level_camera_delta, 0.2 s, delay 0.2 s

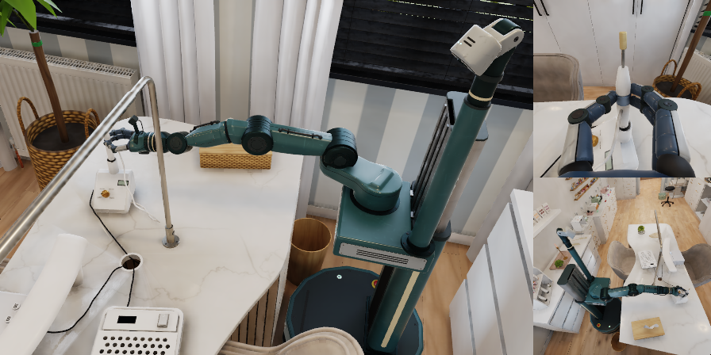R -422 913 1131, -97 16 18, 17 -3 98, 12, tips 0 -12 121, 10 15 123, -10 14 123. Camera 1862, 4 67 74, 100 -6 0

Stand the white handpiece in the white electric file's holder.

R500510501500500500488t500526484i500476488m500476488
